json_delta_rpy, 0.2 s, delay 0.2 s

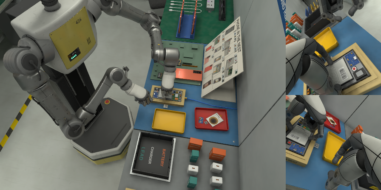R 441 42 874, 11 2 -99, 98 15 11, 9, tips 17 33 122, 18 69 123, 7 47 80, -11 43 71. L 499 176 834, -1 2 -100, -38 92 2, 33, tips 14 -17 126, 16 -84 128, 7 -48 68, -11 -47 60. Base. Camera 821 -462 1860, -34 45 -82, 84 53 -6

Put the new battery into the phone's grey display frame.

{"left": {"position": {"x": 1.7, "y": 2.6, "z": 16.2}, "rotation": {"roll": -0.3, "pitch": -0.4, "yaw": -0.5}}}
